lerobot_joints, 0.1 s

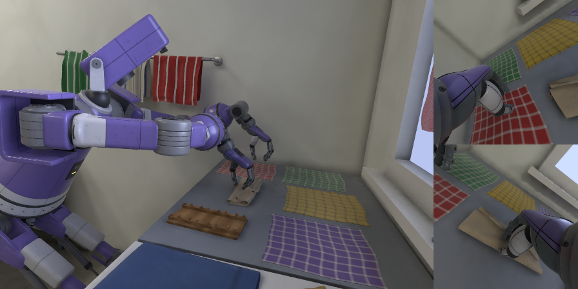R joints 125 -6 -93 75 -127 84 -86, 583 157 808, -1 7 -100, 99 -16 -2, 18, tips 15 30 125, 21 63 125, 4 63 125, -12 64 121. L joints 99 53 -41 83 57 -78 19, 655 354 863, 0 0 -100, -100 -2 0, 30, tips 15 -24 124, 21 -69 126, 4 -69 125, -13 -69 122. Torso joints 261. Base. Camera 593 -818 1157, -11 97 -21, 99 12 6
{"right_j1.pos": 125.2, "right_j2.pos": -5.6, "right_j3.pos": -93.2, "right_j4.pos": 74.7, "right_j5.pos": -126.5, "right_j6.pos": 84.0, "right_j7.pos": -86.2, "right_grip.pos": 19, "right_thumb_x.pos": 15.2, "right_thumb_y.pos": 29.8, "right_thumb_z.pos": 124.9, "right_index_x.pos": 21.1, "right_index_y.pos": 63.1, "right_index_z.pos": 125.4, "right_middle_x.pos": 3.8, "right_middle_y.pos": 63.3, "right_middle_z.pos": 125.4, "right_ring_x.pos": -12.4, "right_ring_y.pos": 64.0, "right_ring_z.pos": 121.3, "left_j1.pos": 99.3, "left_j2.pos": 52.7, "left_j3.pos": -41.4, "left_j4.pos": 83.0, "left_j5.pos": 57.0, "left_j6.pos": -77.9, "left_j7.pos": 18.7, "left_grip.pos": 31, "left_thumb_x.pos": 15.3, "left_thumb_y.pos": -24.3, "left_thumb_z.pos": 124.4, "left_index_x.pos": 20.9, "left_index_y.pos": -69.1, "left_index_z.pos": 125.7, "left_middle_x.pos": 3.6, "left_middle_y.pos": -69.0, "left_middle_z.pos": 125.1, "left_ring_x.pos": -13.0, "left_ring_y.pos": -69.4, "left_ring_z.pos": 121.5, "t1.pos": 260.7, "forward.pos": 0.0, "left.pos": 0.0, "turn_left.pos": 0.0}

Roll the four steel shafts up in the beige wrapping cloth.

{"right_j1.pos": 124.9, "right_j2.pos": -6.0, "right_j3.pos": -93.2, "right_j4.pos": 71.2, "right_j5.pos": -126.3, "right_j6.pos": 82.0, "right_j7.pos": -88.6, "right_grip.pos": 21, "right_thumb_x.pos": 15.2, "right_thumb_y.pos": 29.4, "right_thumb_z.pos": 124.9, "right_index_x.pos": 21.2, "right_index_y.pos": 62.8, "right_index_z.pos": 125.8, "right_middle_x.pos": 3.8, "right_middle_y.pos": 67.3, "right_middle_z.pos": 127.4, "right_ring_x.pos": -12.4, "right_ring_y.pos": 64.1, "right_ring_z.pos": 121.2, "left_j1.pos": 99.4, "left_j2.pos": 52.6, "left_j3.pos": -41.4, "left_j4.pos": 82.8, "left_j5.pos": 57.0, "left_j6.pos": -77.9, "left_j7.pos": 18.6, "left_grip.pos": 31, "left_thumb_x.pos": 15.2, "left_thumb_y.pos": -24.5, "left_thumb_z.pos": 124.4, "left_index_x.pos": 20.9, "left_index_y.pos": -69.0, "left_index_z.pos": 125.7, "left_middle_x.pos": 3.9, "left_middle_y.pos": -69.7, "left_middle_z.pos": 125.2, "left_ring_x.pos": -13.0, "left_ring_y.pos": -69.9, "left_ring_z.pos": 122.2, "t1.pos": 260.7, "forward.pos": -0.1, "left.pos": 0.0, "turn_left.pos": 0.0}
